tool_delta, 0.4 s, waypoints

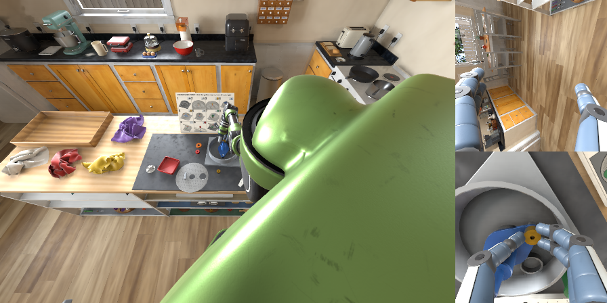R -25 851 668, 0 100 0, 60 0 80, 15, tips 0 -17 145, 12 15 146, -12 16 146. L -544 655 -180, -82 57 9, 57 82 -6, 126, tips 0 75 145, 12 -74 147, -12 -74 147. Base. Head -54 56. Camera 922, 0 83 56, 100 0 0

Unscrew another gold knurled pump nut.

R500500499500500508498t500499500i500499500m500499500 L500500500
